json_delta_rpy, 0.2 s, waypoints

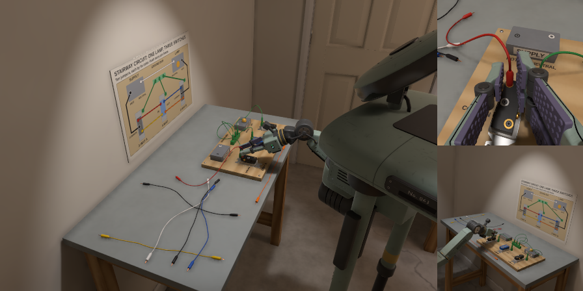R 687 -13 77, 62 64 -45, 72 -70 0, 15. Base. Camera -180 715 823, 69 -48 -54, -58 -81 -2

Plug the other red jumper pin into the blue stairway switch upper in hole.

{"arm": {"position": {"x": -3.4, "y": -3.0, "z": 1.9}, "rotation": {"roll": 0.0, "pitch": 0.1, "yaw": 0.0}}, "base": {"forward": 0.1, "left": 0.0, "turn_left": 0.0}}
